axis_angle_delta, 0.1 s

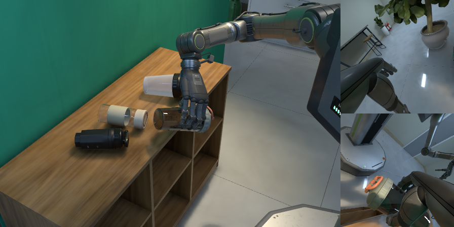R 404 -407 712, 34 -1 -94, -18 98 -7, 75, tips 18 8 148, 25 101 149, 5 101 149, -15 99 145, -33 99 130. L 729 265 799, 0 0 -100, -100 0 0, 114, tips 18 13 147, 25 -124 148, 5 -125 149, -15 -125 145, -33 -123 122. Camera 703 494 1451, -20 -77 -61, -97 25 0

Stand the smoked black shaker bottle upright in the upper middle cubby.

right position: -2.1 1.7 -3.3; rotation: -0.61 -0.32 0.73 8.9; gripper: 6.0; thumb: 0.0 3.0 -0.3; index: 0.0 -1.7 -0.1; middle: 0.0 -0.8 -0.1; ring: 0.0 -0.4 0.0
left position: 0.0 0.0 0.0; rotation: -0.79 -0.62 0.01 0.1
